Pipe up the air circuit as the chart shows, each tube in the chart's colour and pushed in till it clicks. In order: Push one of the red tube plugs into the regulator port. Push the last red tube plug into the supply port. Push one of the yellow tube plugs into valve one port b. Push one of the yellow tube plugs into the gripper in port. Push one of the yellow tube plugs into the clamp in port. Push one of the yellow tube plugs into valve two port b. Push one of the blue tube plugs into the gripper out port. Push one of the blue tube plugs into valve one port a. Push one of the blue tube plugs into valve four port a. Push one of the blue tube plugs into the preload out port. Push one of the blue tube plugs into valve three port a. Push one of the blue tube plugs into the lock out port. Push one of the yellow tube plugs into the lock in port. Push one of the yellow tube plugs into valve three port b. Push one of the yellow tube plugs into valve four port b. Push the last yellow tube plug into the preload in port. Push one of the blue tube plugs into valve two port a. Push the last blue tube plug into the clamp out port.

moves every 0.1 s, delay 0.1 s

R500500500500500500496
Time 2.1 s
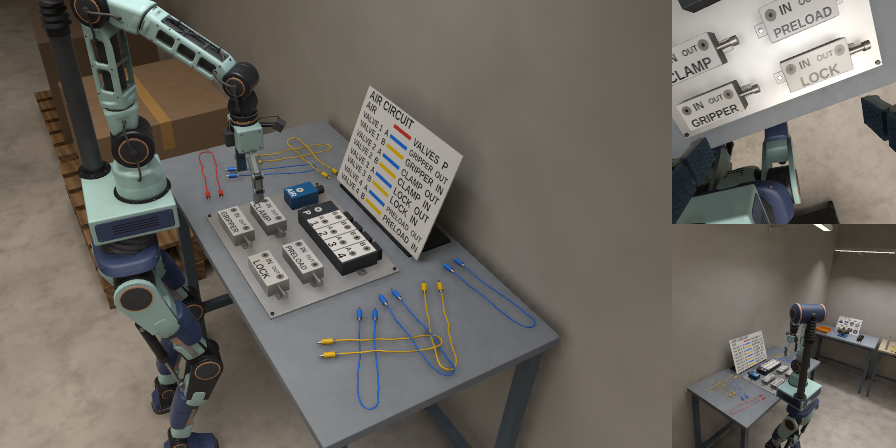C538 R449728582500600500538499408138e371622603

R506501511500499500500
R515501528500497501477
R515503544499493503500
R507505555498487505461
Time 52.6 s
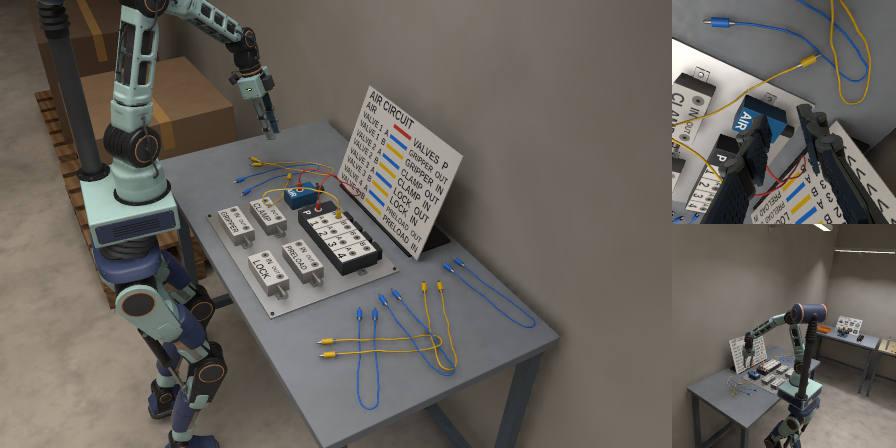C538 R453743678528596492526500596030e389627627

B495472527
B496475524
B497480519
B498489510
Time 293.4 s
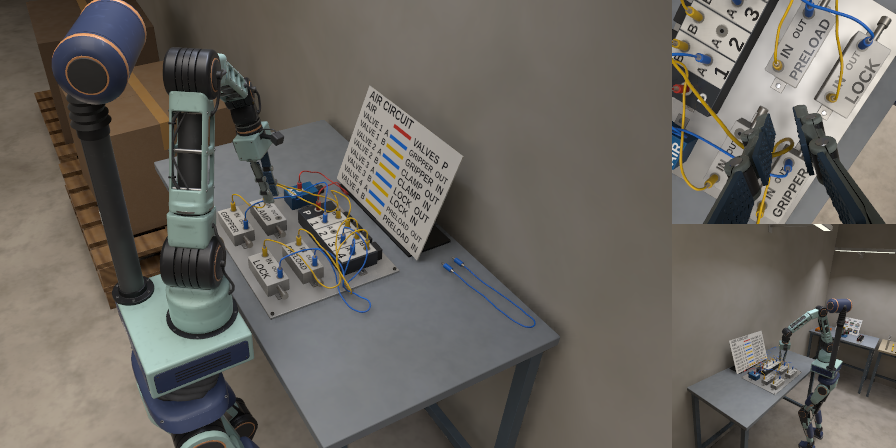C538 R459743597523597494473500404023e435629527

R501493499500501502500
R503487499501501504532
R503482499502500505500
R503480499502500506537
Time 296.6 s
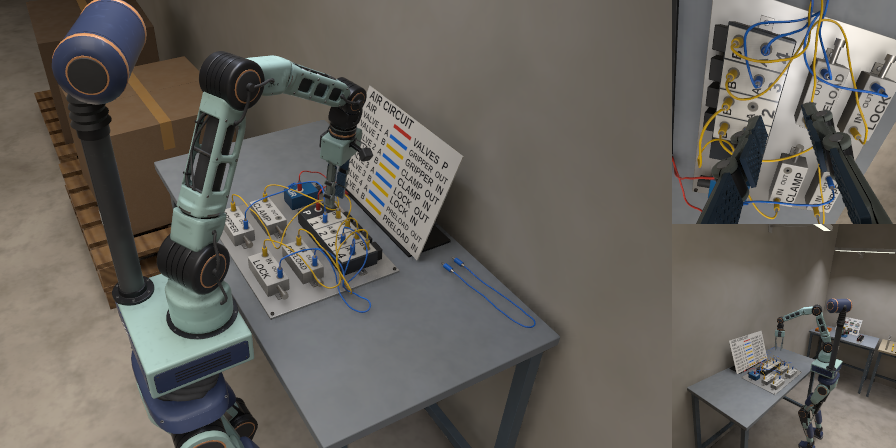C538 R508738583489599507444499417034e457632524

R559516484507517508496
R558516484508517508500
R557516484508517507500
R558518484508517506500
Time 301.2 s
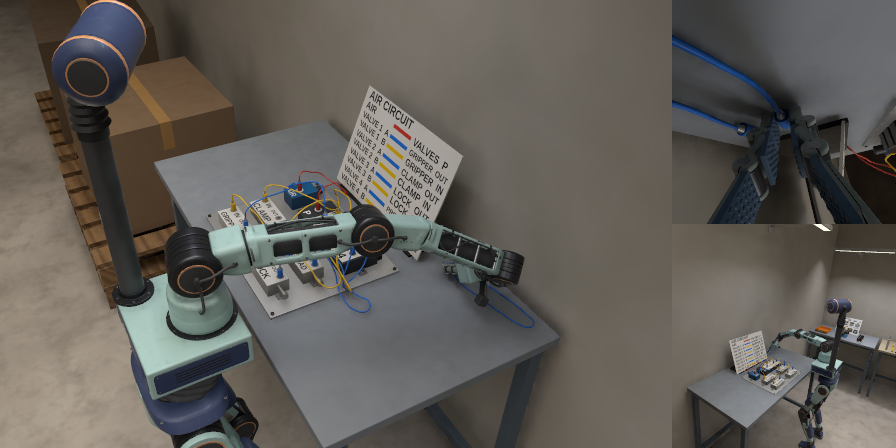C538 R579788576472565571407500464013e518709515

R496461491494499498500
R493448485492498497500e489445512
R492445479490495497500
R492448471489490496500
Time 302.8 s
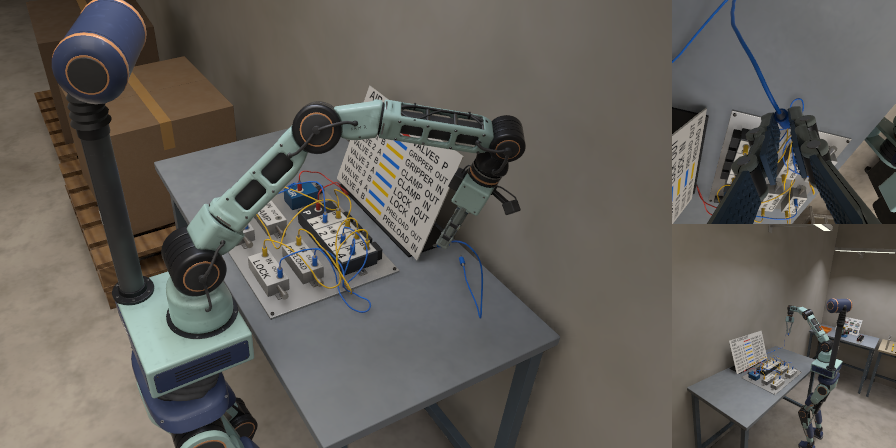C538 R558713518477597509468501405013e489647516

R476457471496477491500
R472458477497477490500
R465460487498477489500
R457468502499481488500
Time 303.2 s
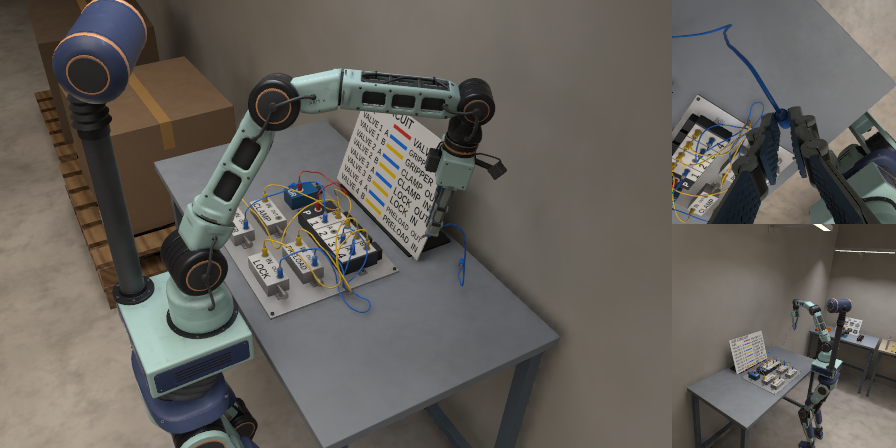C538 R545696510492600501500501400013e467631510

R452479519499485489500
R453492533500489490500
R458504542501492492500
R461513546501495493500
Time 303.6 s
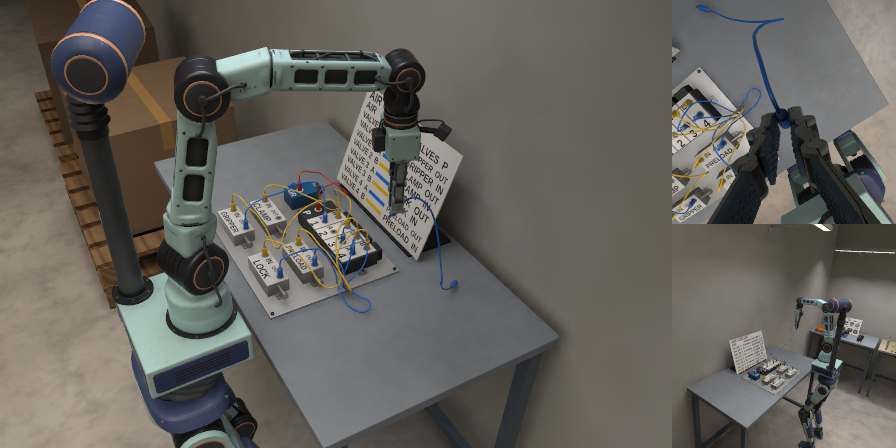C538 R528694522506600500515500401013e440622496

R465517547501496493500
R466521548502497493500
R468525547502498493500
R471528546503499492500e496501490
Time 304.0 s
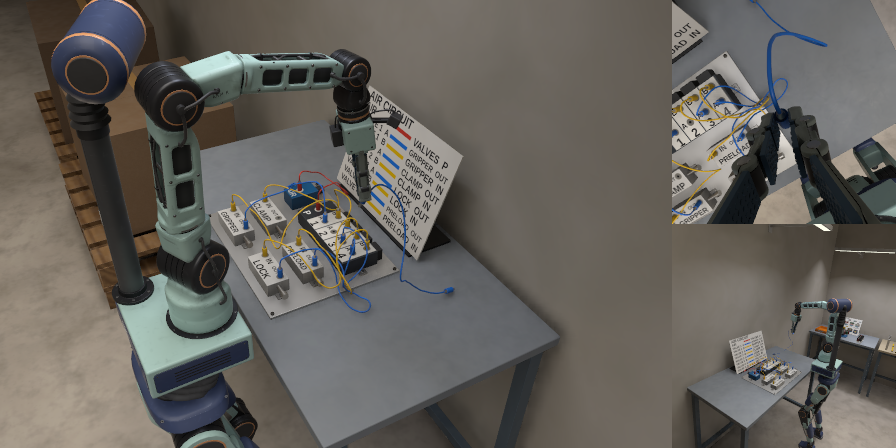C538 R512705545519598502519499402013e432622488

R473532546503498491500e501501496
R476533544503498491500
R479535544503499491500
R480537545503499491500
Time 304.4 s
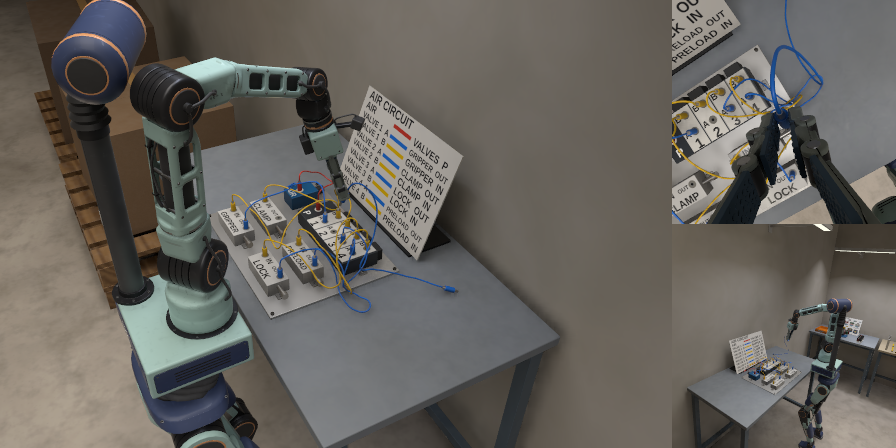C538 R503717562530595506521499402013e433622491

R480538546503499490500
R481537547503499490500
R482536547503499489500
R484536548503499488500
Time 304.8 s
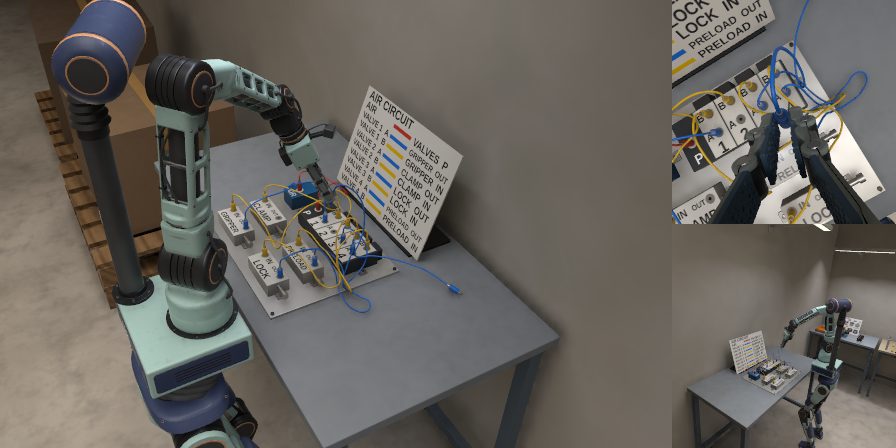C538 R494733582544589509522499402013e436623507

R486538546504498488500
R492542543504498488500
R500546535503499489500e490525560
R509546522503500492500e490526553
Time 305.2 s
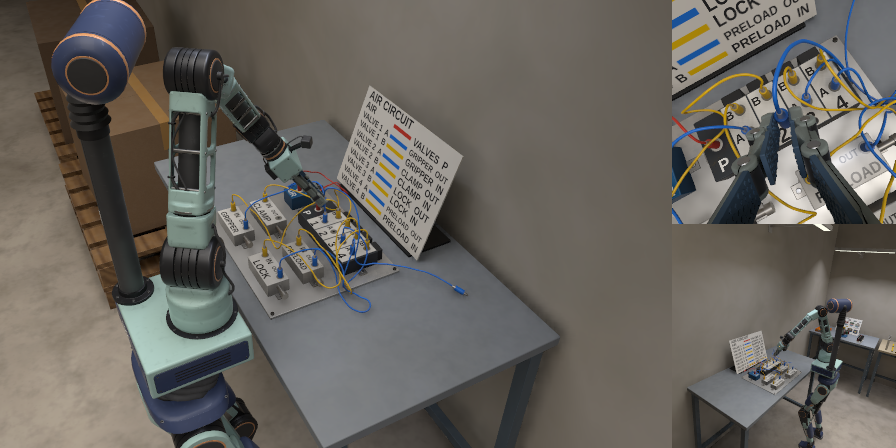C538 R490752601559580513523499403013e435632532

R516542510502499495500e494524541
R518534502e497520531
R515524500501500499500e499514520
R508511499
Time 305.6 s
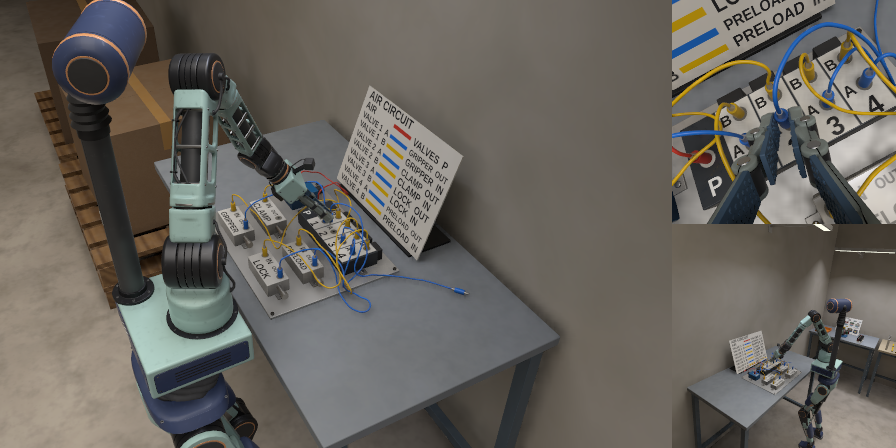C538 R495766604562577515524500403013e433640546

hold
hold
hold
R501500500
hold
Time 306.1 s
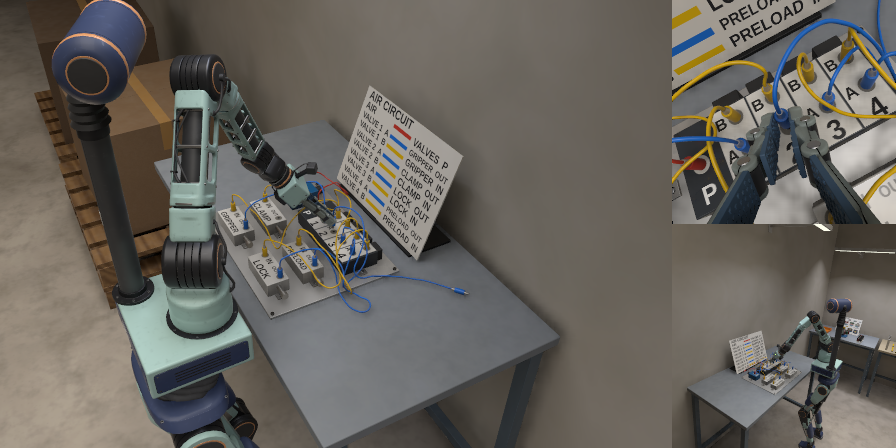C538 R496767603562577515524500403013e433641547

R501500500
R502500500
hold
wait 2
R500503500501500500500
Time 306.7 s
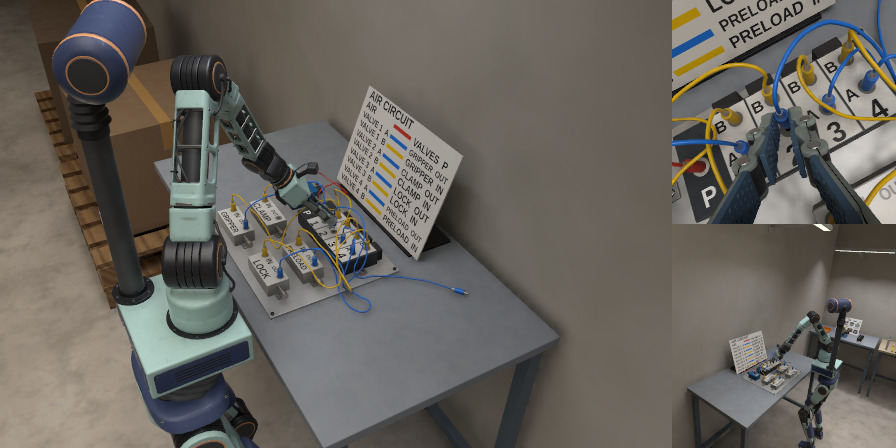C538 R497767603562577515524500403013e433641547

R500506501502500500500
R500507501
R499506500
R500506500
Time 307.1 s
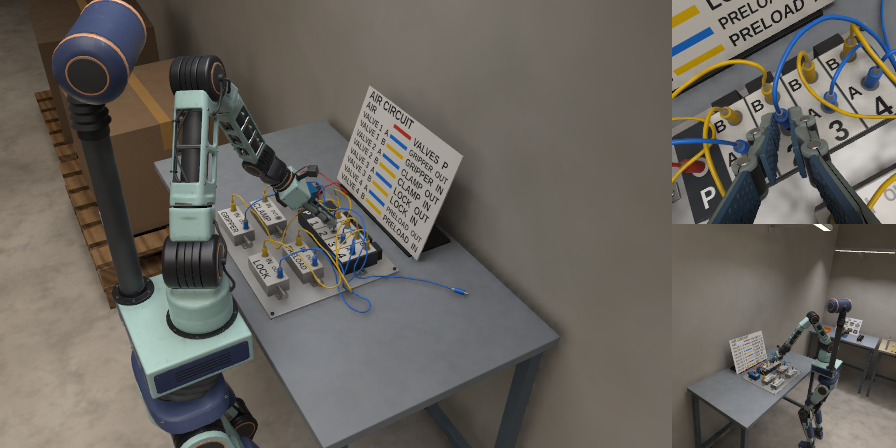C538 R497770603562577517524502403013e432642549

R500505500
R500504500
R500504500
hold
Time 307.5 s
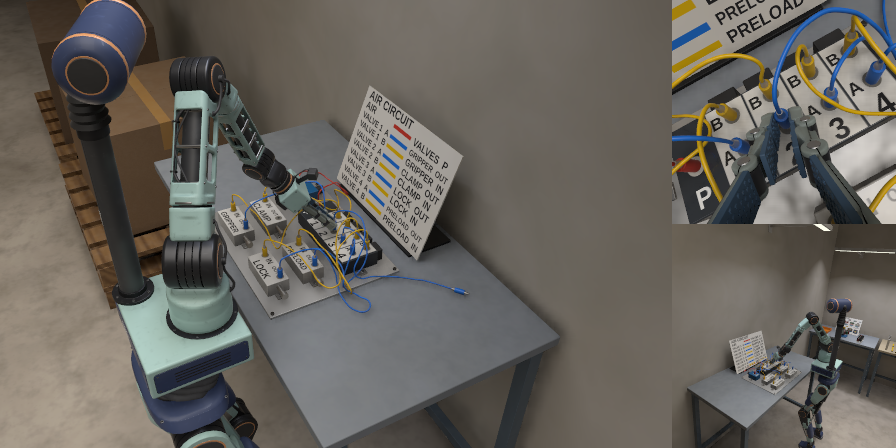C538 R497771603562576517524502403013e432643550

hold
hold
R499504500
R499507500
R498508500
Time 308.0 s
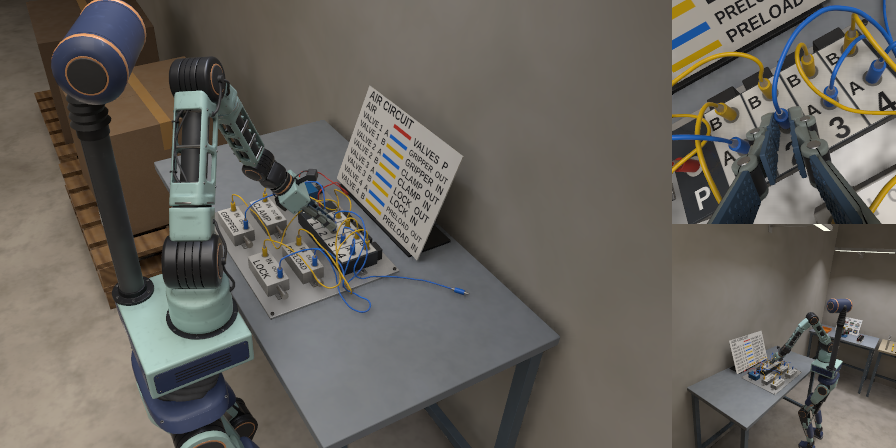C538 R497772603563576517524502403013e431644551

R498508500
R498509500
R498510500
R498510500
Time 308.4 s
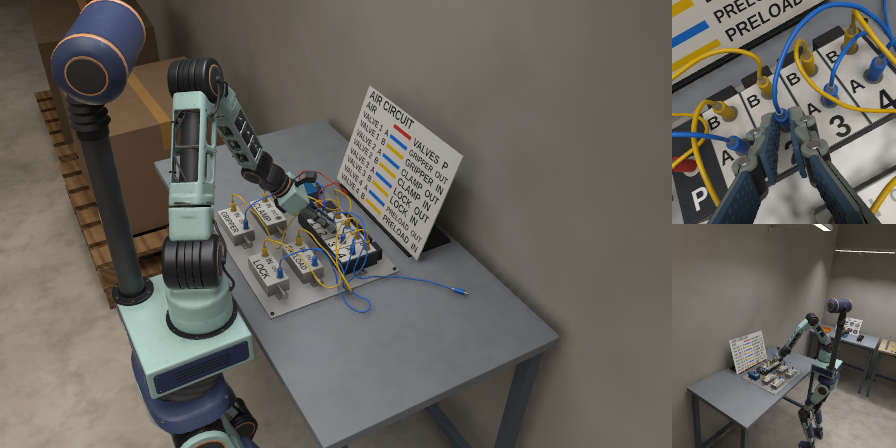C538 R496774603563576517524502403013e431645552

R498508500
R499507500
R500507500
hold
R501507500
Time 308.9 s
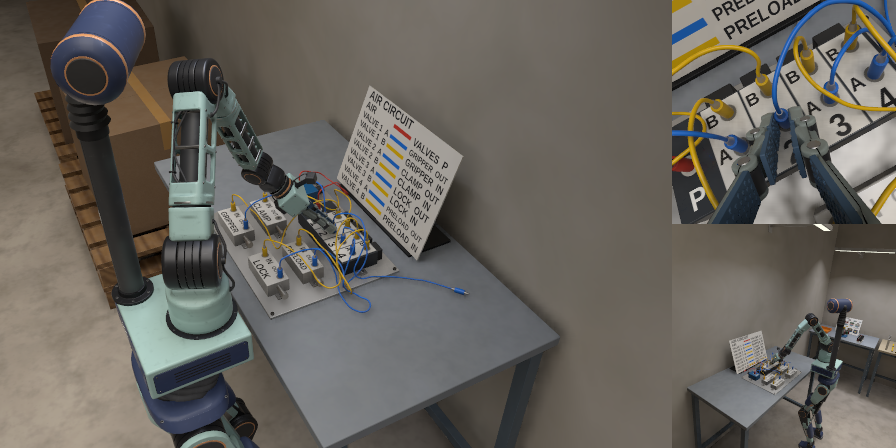C538 R496774603563576517524502403013e431645553

R500504500
R500501500
R500500500
R500499500
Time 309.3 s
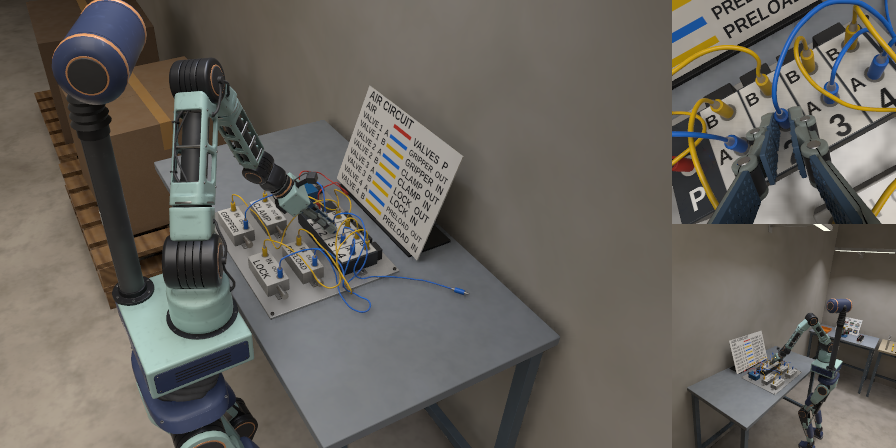C538 R497774603562576517524502403013e431645552

hold
hold
R500499500500500500510
hold
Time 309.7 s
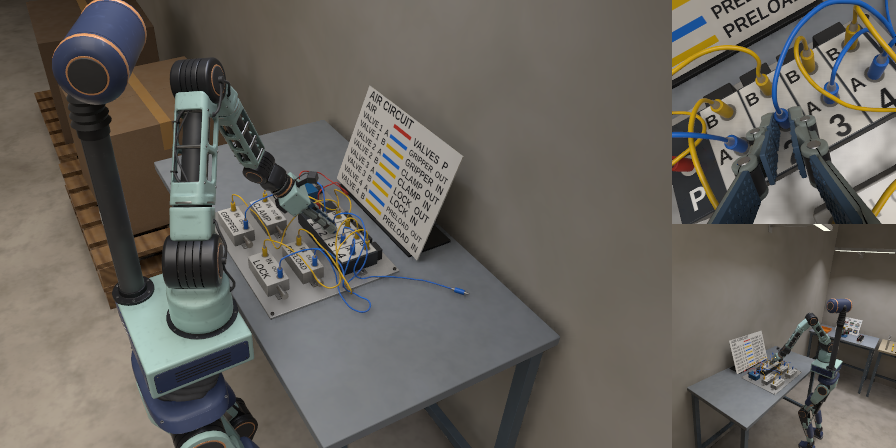C538 R497774604562577517524502403016e432645552

hold
hold
R496496499
R490489497499500500500
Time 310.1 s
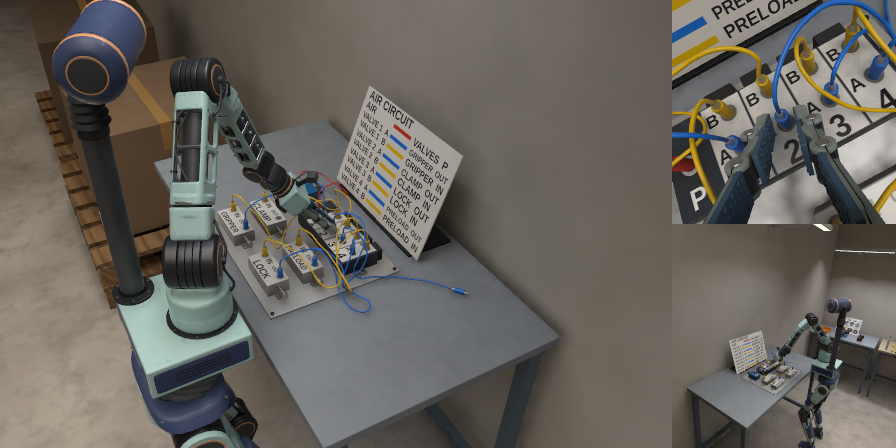C538 R496773603562577517524502403023e431644551

R485483496498500501500
R482480496497500504500
R482478495497500508500
R482476495497500512500
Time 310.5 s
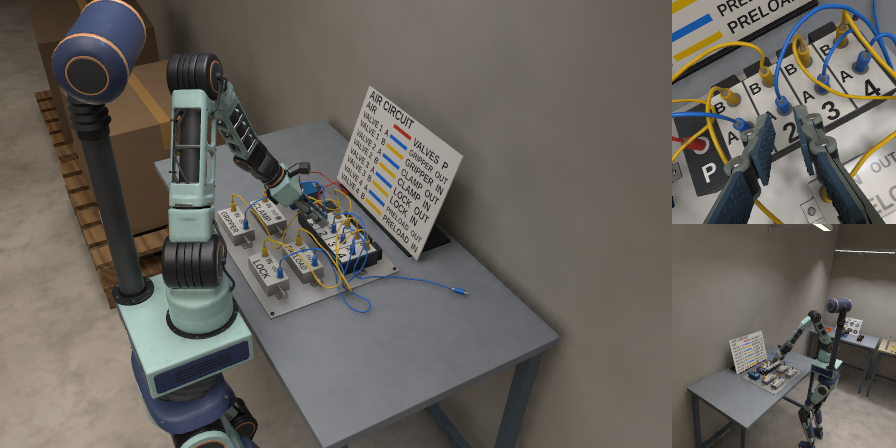C538 R488763601556582514524500403023e433637542

R484471496496501516500
R488465498495501518500
R491461499495500519500
R493461499495500519500
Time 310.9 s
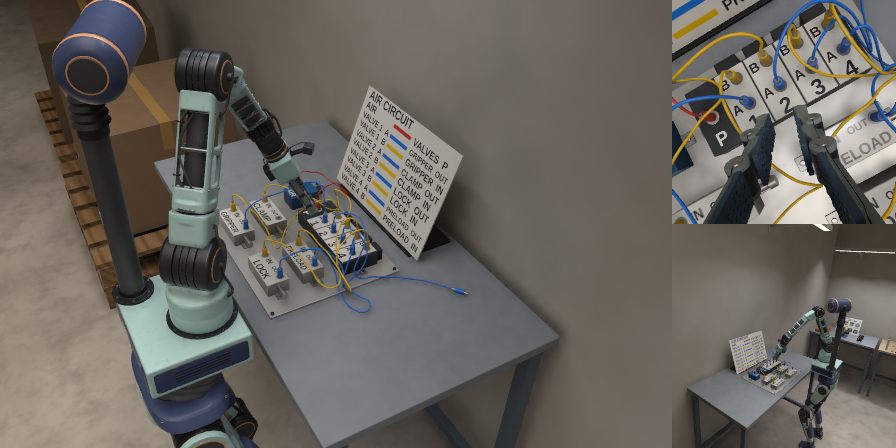C538 R483748600534594508523500403023e441630527

R495469500496500515500
R498485501498500508500
hold
hold
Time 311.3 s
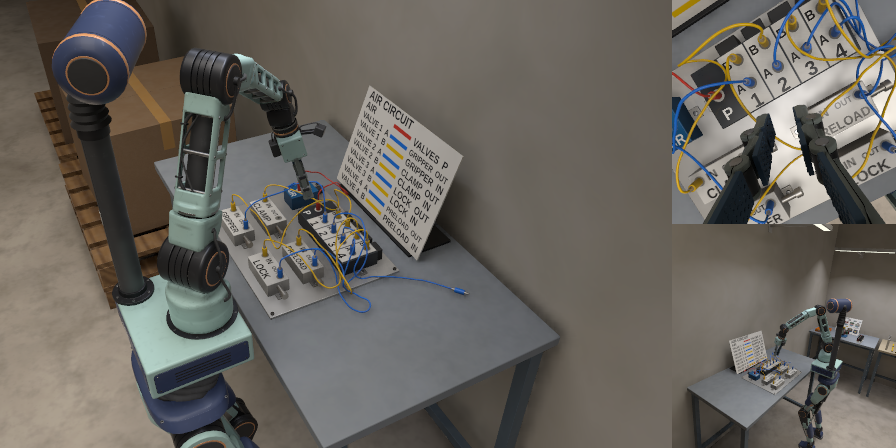C538 R482742600524597505524500403023e444629524

R501500500500500500500
hold
R500500500
hold
hold
R499500500
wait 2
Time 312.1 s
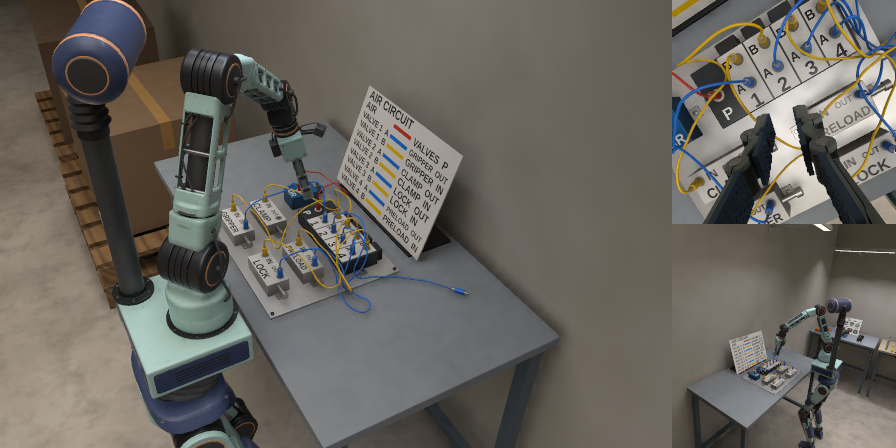C538 R482742600524597505524500403023e444629524

hold
R517490506500497501500
R535481513500492503500
R548479512498483506500
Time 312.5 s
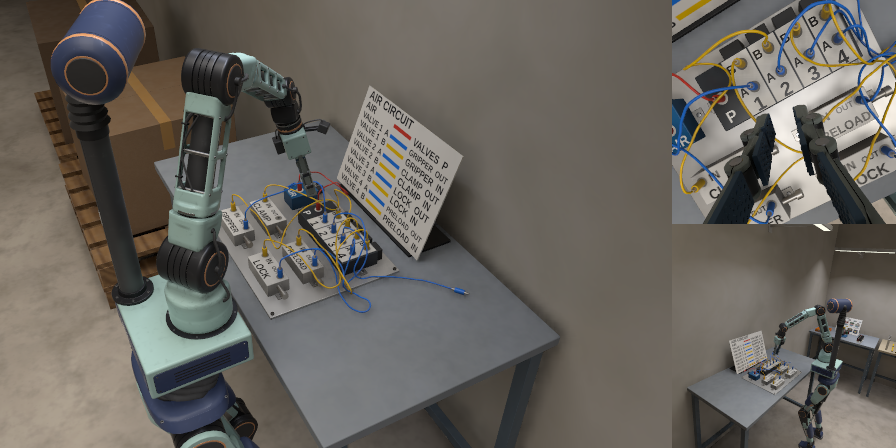C538 R491737603520598507532500405023e447630524

R551482507497475508503
R553485502496470509500
R551490498495468508504
R549494495493466507500
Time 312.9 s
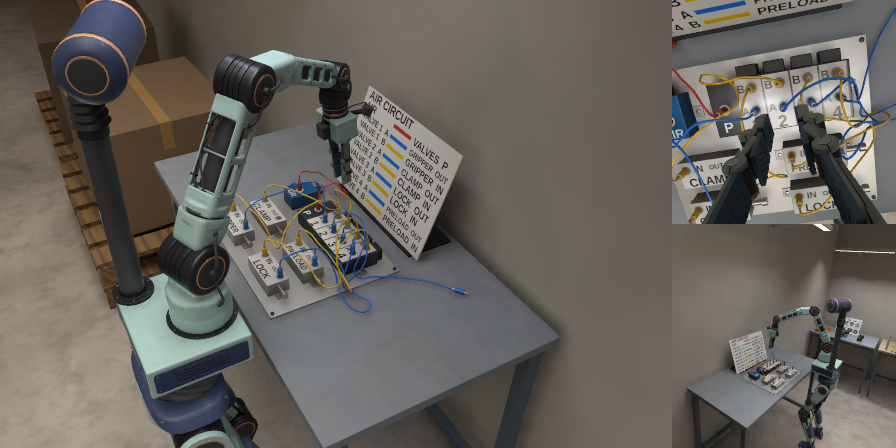C538 R514731603505600504570500428028e463636528

R548496491492464507500
R546500489491464506500
R546503487490464505500
R544506485489464503500
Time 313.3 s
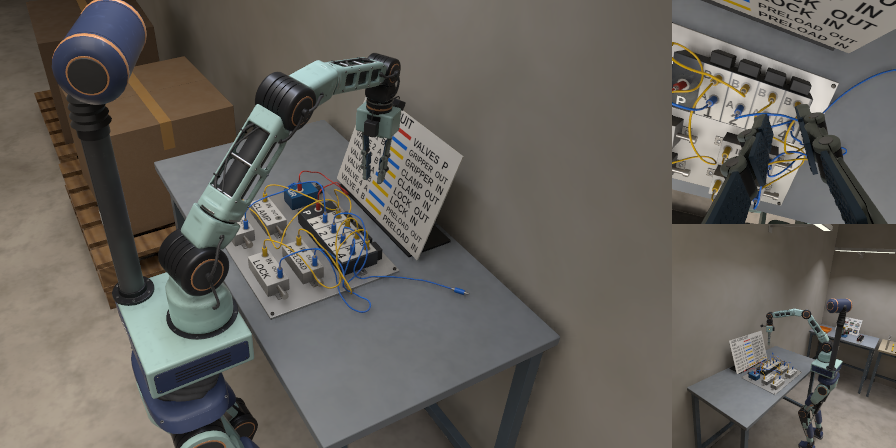C538 R534730598497599490597501474028e480650535

R543509483488464501503
R540512481488464499500
R538515480488464498500
R536518478489465496500
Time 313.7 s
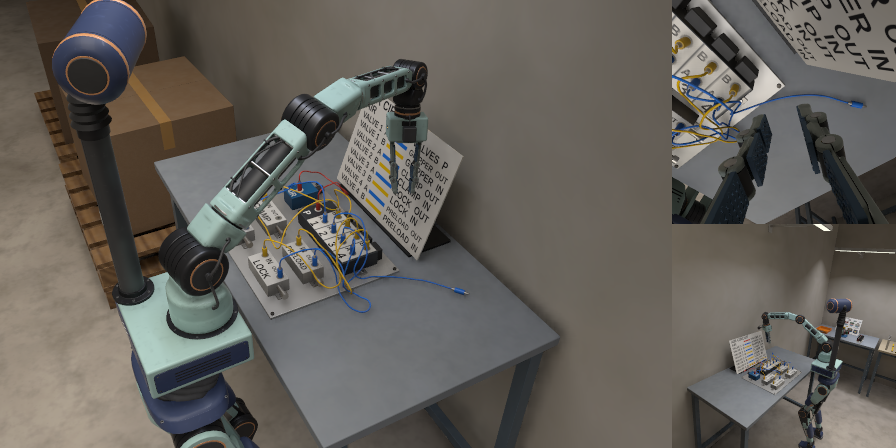C538 R549735591504597475598501520031e489663541

R535521476489465495500
R532526473490464493500
R527531473491465492500
R522538471492467491500
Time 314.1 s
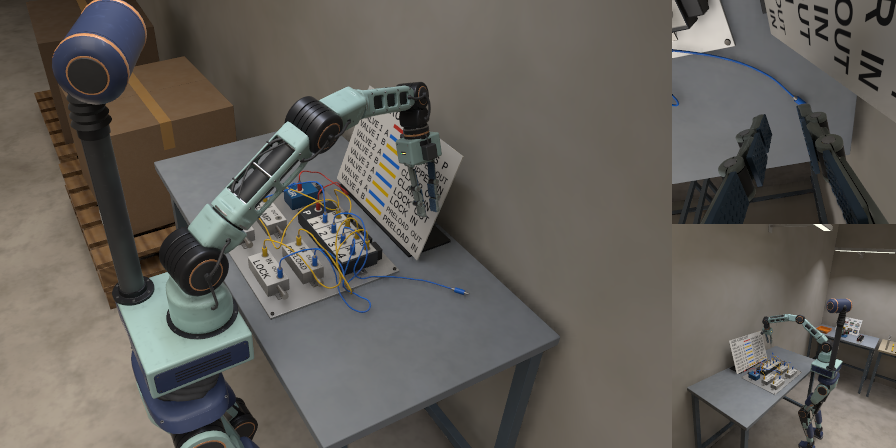C538 R564748578530590469571501570031e489659536

R516543472494469491500
R507546473496474493500
R499546477497480494500e498493492
R495542484499488497500e502501499
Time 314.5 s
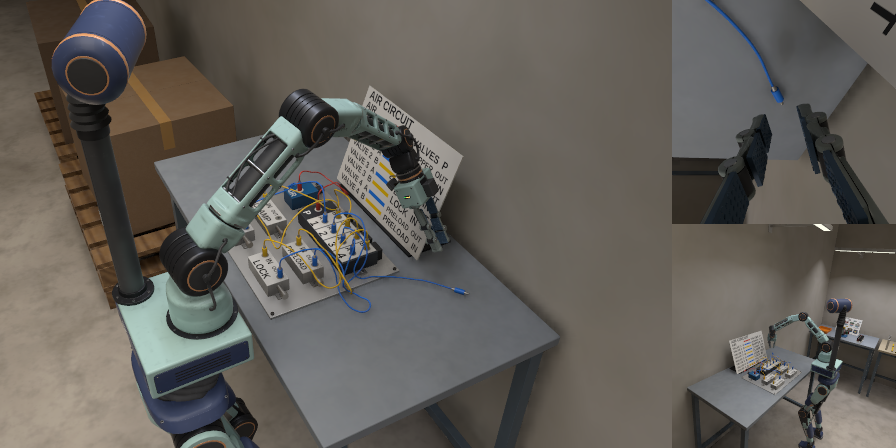C538 R567768567548585477544500590031e488654531

R494534491e504506505
R496519496e503505505
R498507499e501503502
Re500501500
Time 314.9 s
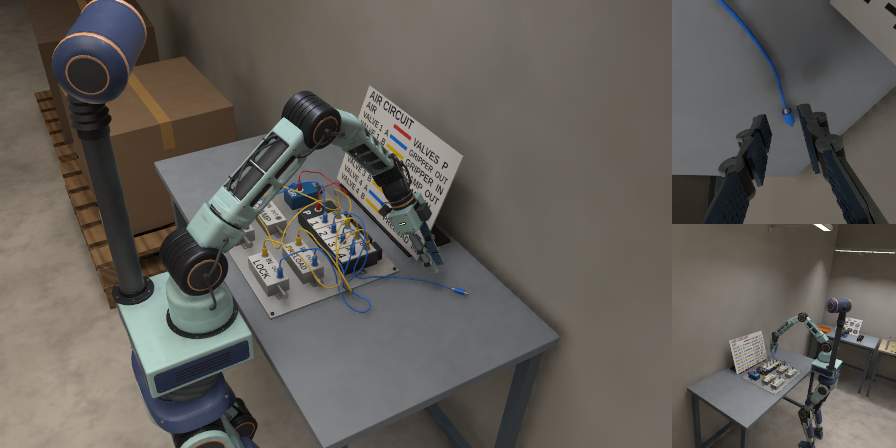C538 R566775565548585478542500591031e489656533

hold
hold
hold
R510504495497500495500
R519509491495500490500
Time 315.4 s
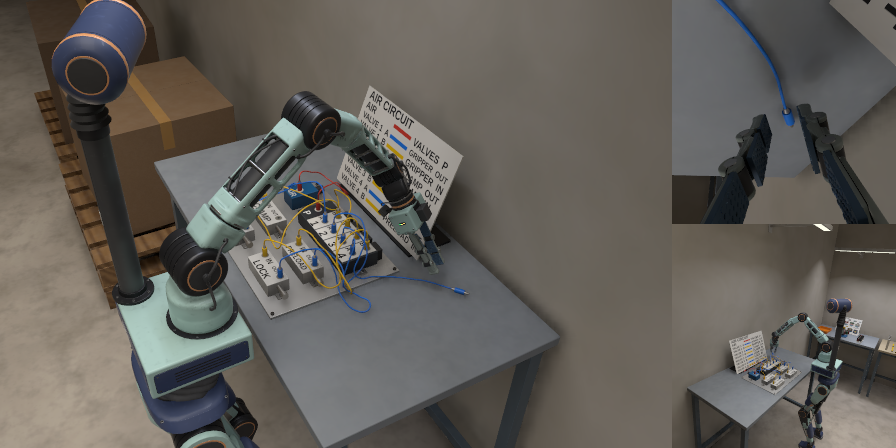C538 R567775564550583476542500591031e489657534

R522514491494500486500
R521515490493499484500
R519517491494499486500
R516519492495499489500
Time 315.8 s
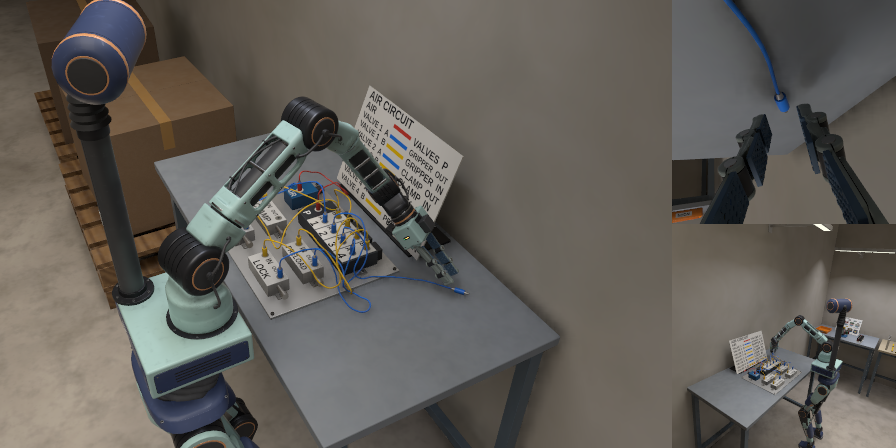C538 R577783560567568469542500591031e487666545

R512518495497500493500
R507515497
R503511499
R501508499
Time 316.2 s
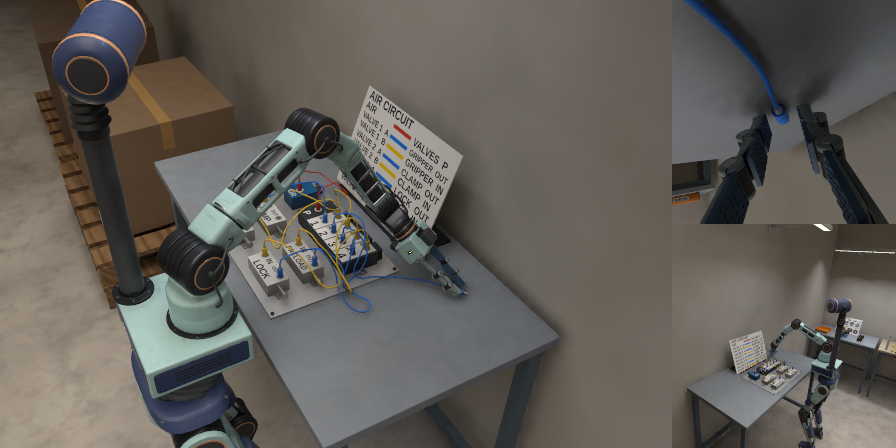C538 R580788559570564468542500591031e489673550

R500505500
hold
hold
R500503500
R500502500500499501490
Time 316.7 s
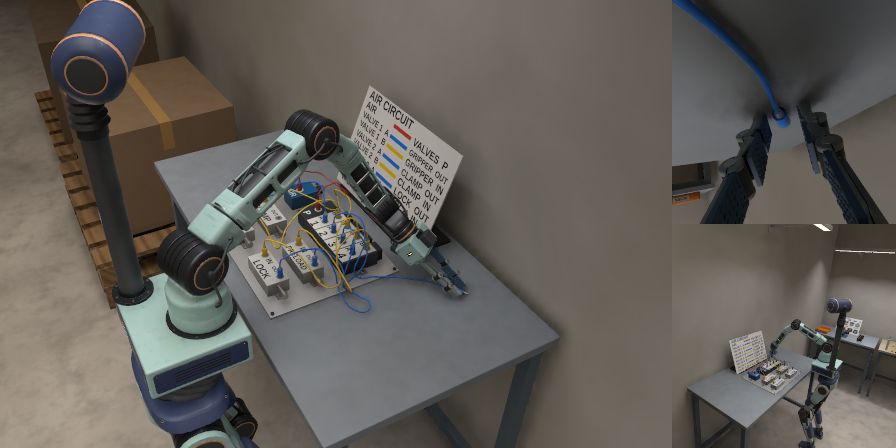C538 R580788559570564468542500591031e489674550

R500502500500499501490
R500502500500500501490
R499502498500500501479
hold
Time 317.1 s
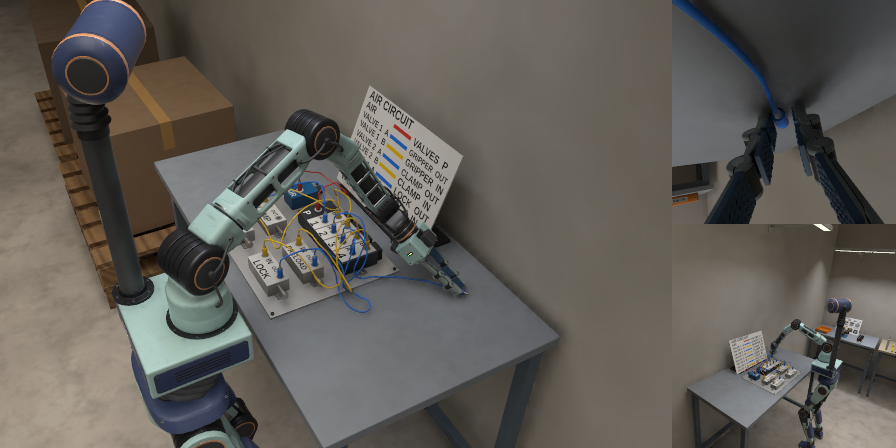C538 R580789559570564469541500591014e489673550

hold
hold
hold
R499498499500501500500
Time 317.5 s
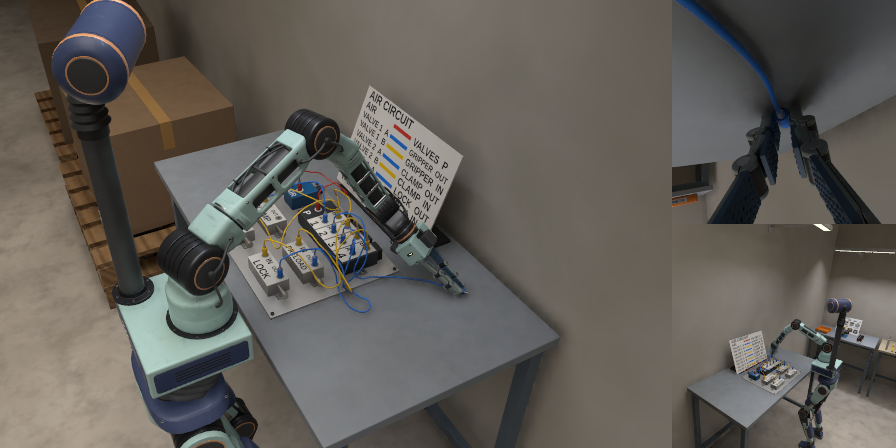C538 R580789559570564469541500591013e489673550

R495484499501503502500
R491467500502505505500
R485454499504508508500
R480450498505511509500
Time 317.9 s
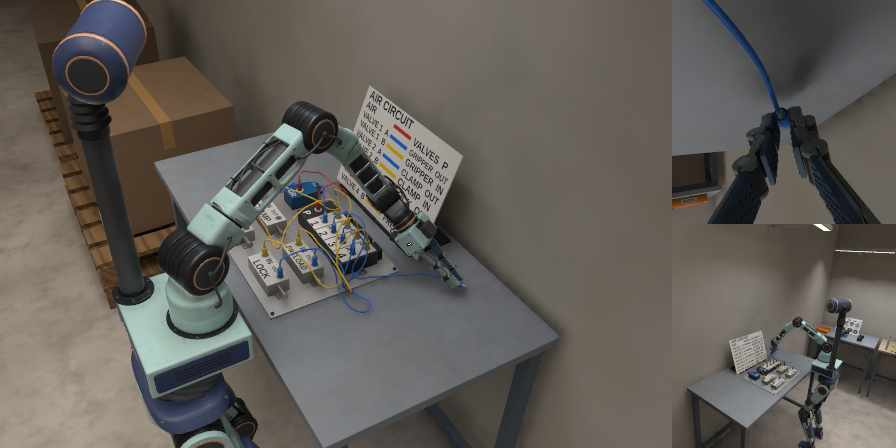C538 R576777559564569466547500588012e487663543

R475450498505514509500
R470454499505517509500
R466458500506520509500
R464462500507522509500
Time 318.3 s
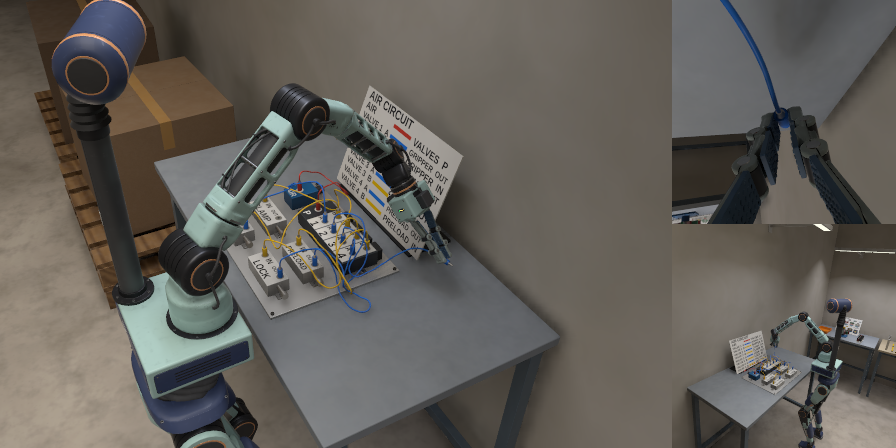C538 R564757558546579460566499575012e482651534

R462466501508524509500
R461469503508524508500
R459471505509525507500
R458473507509526506500
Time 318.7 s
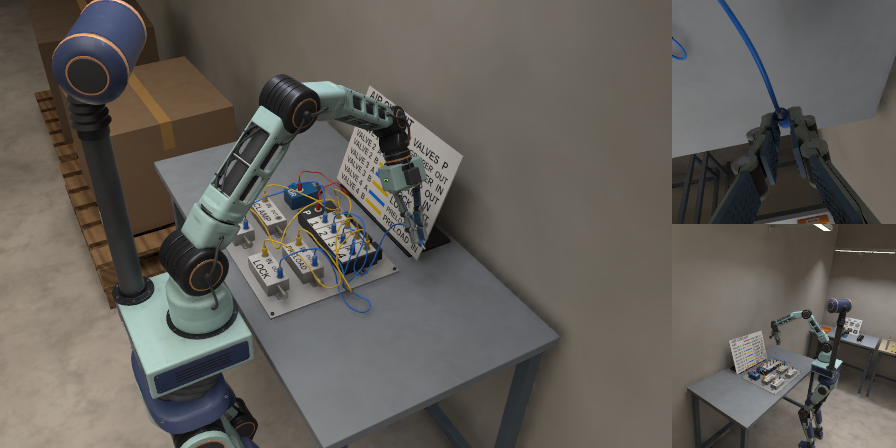C538 R547743559523588459588499547012e477644529

R460476509509527504500
R460479512509528504500
R461482513510530503500
R463485514510530502500
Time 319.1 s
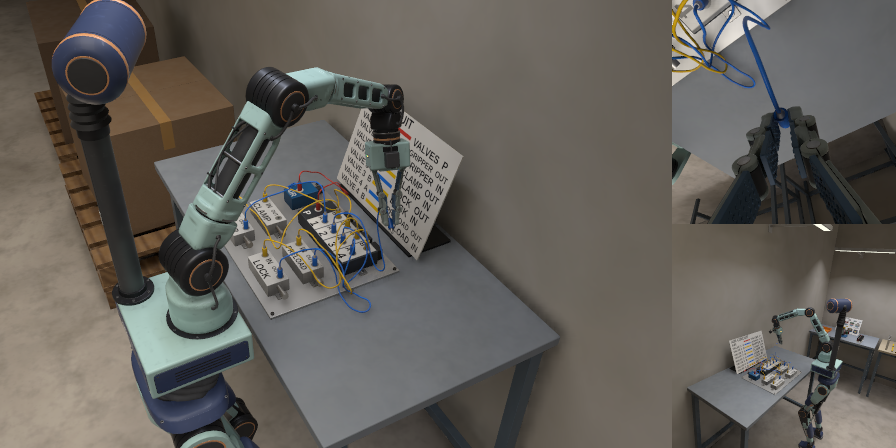C538 R531734563504594467600499508012e472639525

R463487516509530500500
R464489517509530499500
R463492518509531498500
R465494518509530497500
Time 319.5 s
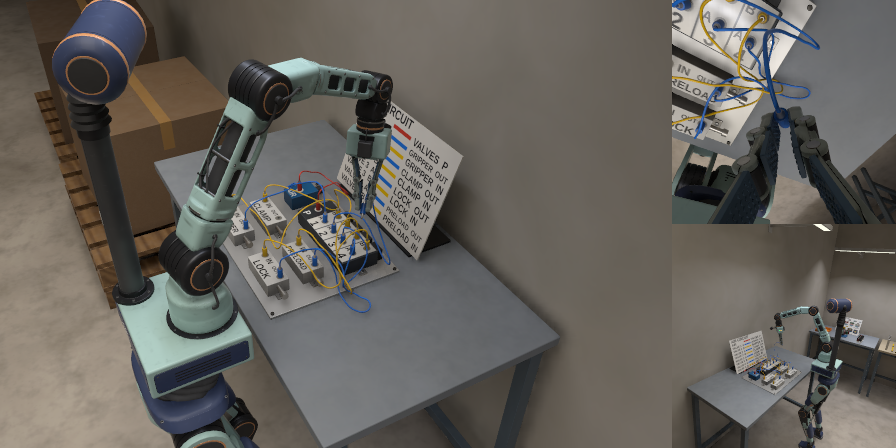C538 R515729571494598482593499464012e464633520

R464496519509530496500
R463498520509529495500
R464501521508529494500
R464502522506529493500
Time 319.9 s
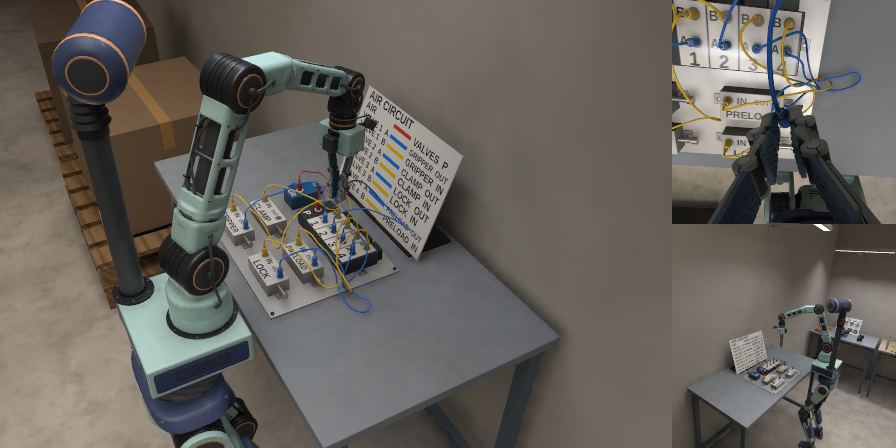C538 R497729580499600498564499423013e452628515

R464504524506530492500
R465505524505529492500
R465506526504529491500
R464507528503529490500
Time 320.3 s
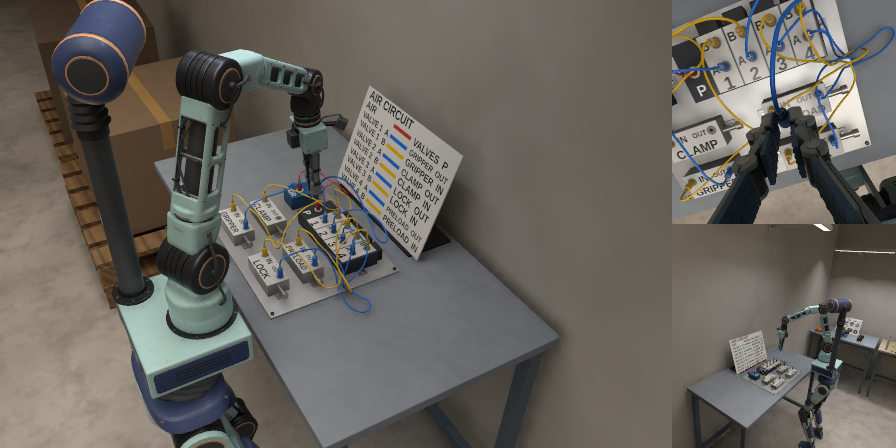C538 R482731592513599502525499403013e444626514

R464506530502527489500
R464506533502526489500
R464505536501525488500
R464506538499524487500
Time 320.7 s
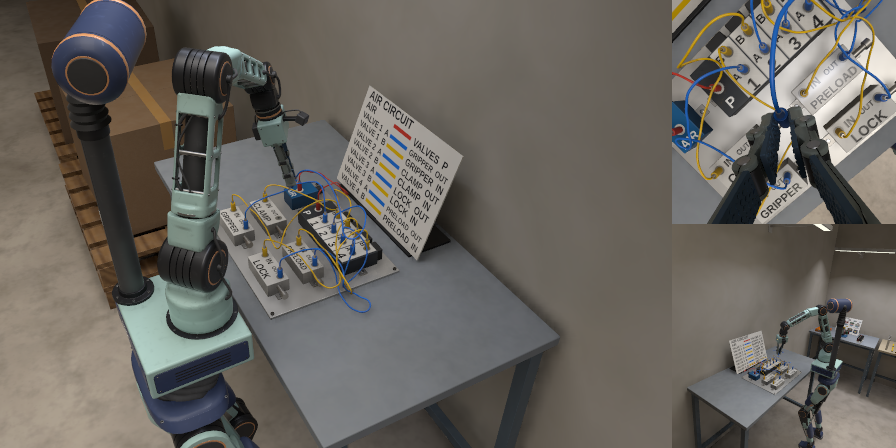C538 R468733604528596497492499400013e439630527

R466508539498523487500
R467513540497523486500
R470523538496520486500
R474534534495516487500
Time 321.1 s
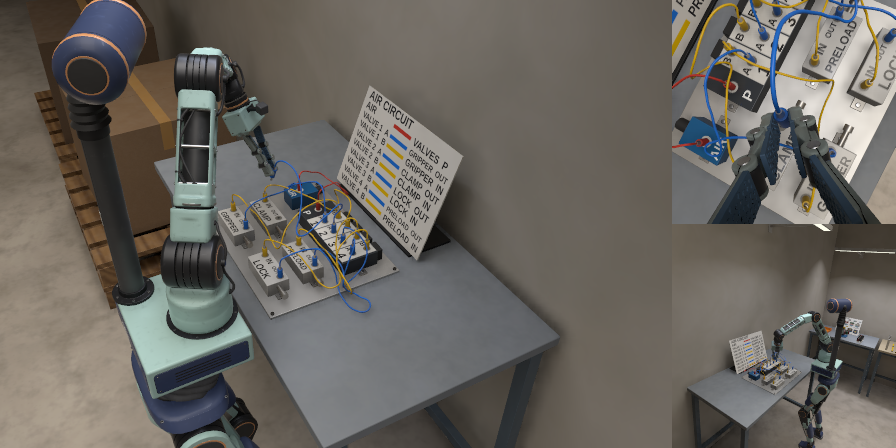C538 R452741623544587478457499410013e431646553

R484545525495511488500
R494552515495507489500
R508548501496504492500
R519540490498501495500e504517511
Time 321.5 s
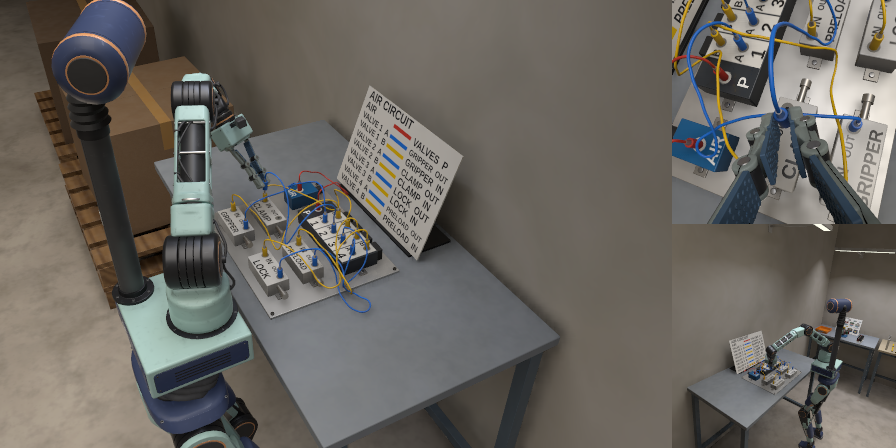C538 R451761627554578467448500415013e423669571

R522529486
R517520488
R510510494
hold
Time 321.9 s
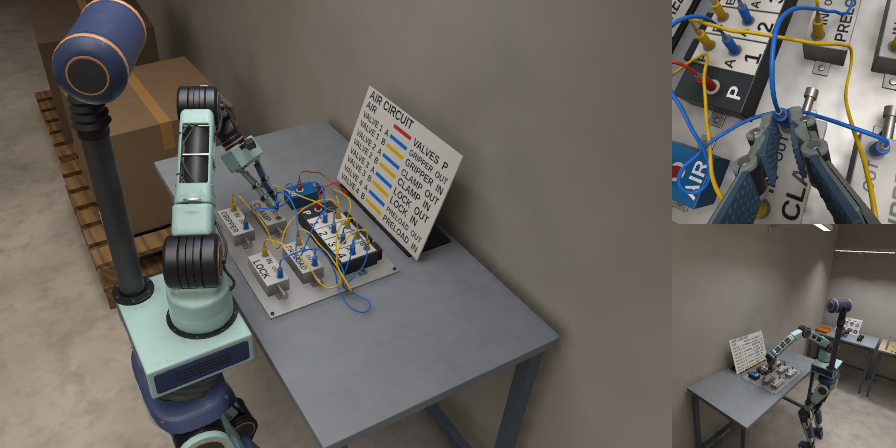C538 R457768623554577468449500414013e426669571

R500500500
hold
R500500500499500500500
hold
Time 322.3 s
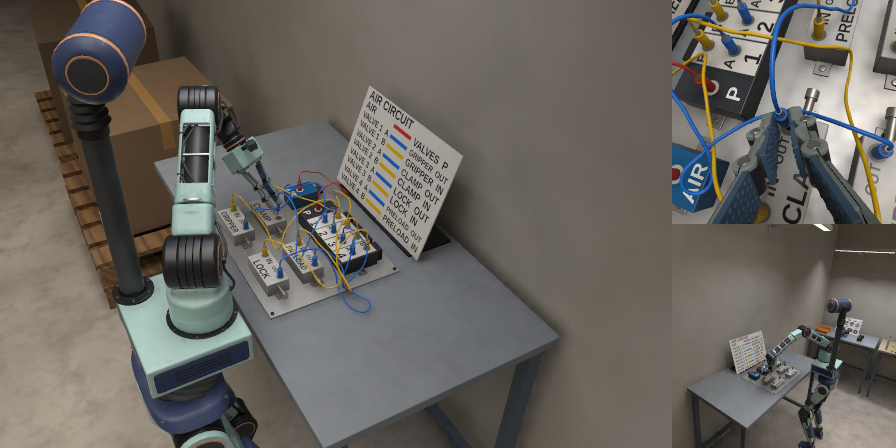C538 R457768623554577467448500414013e426669571

hold
R500503499501500499500
R500507499502500498500
R500509500
